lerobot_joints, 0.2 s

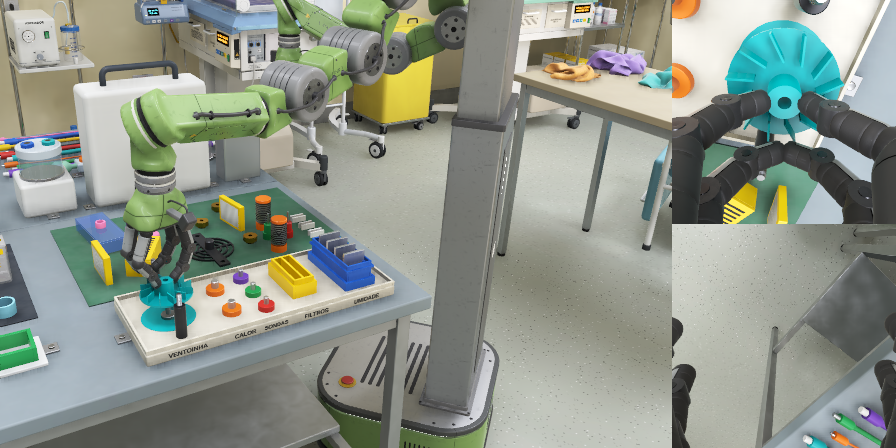R joints 0 -30 80 64 116 152 27, 443 -193 117, 0 0 -100, 1 100 0, 126, tips 18 -74 147, 18 74 147, -18 74 147, -18 -74 147. L joints 71 37 29 34 141 122 -48, 285 741 91, 6 -1 -100, 43 90 2, 16, tips 18 16 146, 18 -16 146, -18 -5 142, -18 6 142. Torso joints 699. Base. Camera -283 1585 650, 28 -86 -43, -95 -32 3
{"right_j1.pos": -0.4, "right_j2.pos": -29.6, "right_j3.pos": 79.8, "right_j4.pos": 64.1, "right_j5.pos": 116.3, "right_j6.pos": 152.3, "right_j7.pos": 27.1, "right_grip.pos": 100, "right_thumb_x.pos": 18.4, "right_thumb_y.pos": -73.8, "right_thumb_z.pos": 146.7, "right_index_x.pos": 18.4, "right_index_y.pos": 73.6, "right_index_z.pos": 146.7, "right_middle_x.pos": -18.4, "right_middle_y.pos": 73.6, "right_middle_z.pos": 146.7, "right_ring_x.pos": -18.4, "right_ring_y.pos": -73.6, "right_ring_z.pos": 146.7, "left_j1.pos": 70.8, "left_j2.pos": 36.7, "left_j3.pos": 28.8, "left_j4.pos": 33.8, "left_j5.pos": 141.2, "left_j6.pos": 121.9, "left_j7.pos": -47.8, "left_grip.pos": 13, "left_thumb_x.pos": 18.2, "left_thumb_y.pos": 15.9, "left_thumb_z.pos": 145.9, "left_index_x.pos": 18.4, "left_index_y.pos": -16.1, "left_index_z.pos": 146.0, "left_middle_x.pos": -18.4, "left_middle_y.pos": -4.8, "left_middle_z.pos": 141.8, "left_ring_x.pos": -18.4, "left_ring_y.pos": 5.8, "left_ring_z.pos": 141.8, "t1.pos": 699.5, "forward.pos": 0.0, "left.pos": 0.0, "turn_left.pos": 0.0}

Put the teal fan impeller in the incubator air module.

{"right_j1.pos": -0.3, "right_j2.pos": -29.6, "right_j3.pos": 79.8, "right_j4.pos": 64.1, "right_j5.pos": 116.4, "right_j6.pos": 152.3, "right_j7.pos": 27.1, "right_grip.pos": 100, "right_thumb_x.pos": 18.4, "right_thumb_y.pos": -73.8, "right_thumb_z.pos": 146.7, "right_index_x.pos": 18.4, "right_index_y.pos": 73.6, "right_index_z.pos": 146.7, "right_middle_x.pos": -18.4, "right_middle_y.pos": 73.6, "right_middle_z.pos": 146.7, "right_ring_x.pos": -18.4, "right_ring_y.pos": -73.6, "right_ring_z.pos": 146.7, "left_j1.pos": 70.8, "left_j2.pos": 36.4, "left_j3.pos": 28.3, "left_j4.pos": 34.0, "left_j5.pos": 141.6, "left_j6.pos": 121.1, "left_j7.pos": -47.3, "left_grip.pos": 1, "left_thumb_x.pos": 18.2, "left_thumb_y.pos": -3.7, "left_thumb_z.pos": 137.2, "left_index_x.pos": 18.4, "left_index_y.pos": 11.1, "left_index_z.pos": 132.5, "left_middle_x.pos": -18.4, "left_middle_y.pos": 10.7, "left_middle_z.pos": 133.0, "left_ring_x.pos": -18.4, "left_ring_y.pos": -9.8, "left_ring_z.pos": 133.1, "t1.pos": 699.5, "forward.pos": 0.0, "left.pos": 0.0, "turn_left.pos": 0.0}
